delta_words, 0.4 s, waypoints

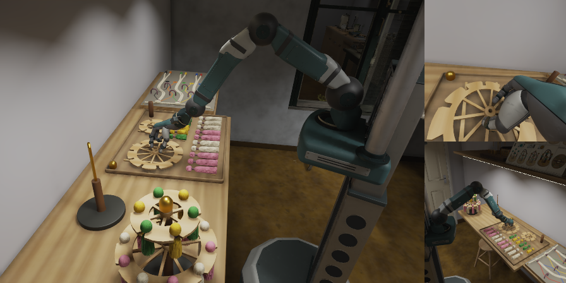R -189 615 957, -26 91 -33, -77 0 63, 22, tips 15 21 124, 16 72 125, 6 43 74. Base. Camera 658, 3 51 86, 100 -6 0

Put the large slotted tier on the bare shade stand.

R down 15 tipaway 0 close 1t499500500i500500500m500499500
